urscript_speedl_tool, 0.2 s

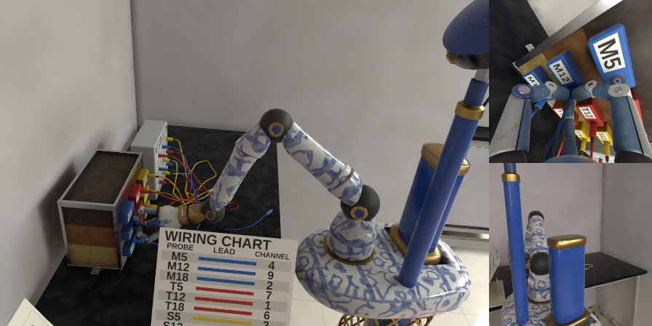R -275 871 1061, -94 33 4, -14 -49 86, 9, tips 0 -11 130, 11 6 128, -13 4 130. Base. Camera 990, 4 50 86, 100 -7 0

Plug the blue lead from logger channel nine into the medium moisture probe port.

speedl(in_tool([-0.001, 0.000, 0.008, 0.00, 0.00, 0.00]), a=5)
rq_move(255)
set_thumb([0.000, 0.000, 0.000])
set_index([0.007, 0.003, 0.007])
set_middle([0.000, 0.000, 0.000])
set_base([0.000, 0.000, 0.00])
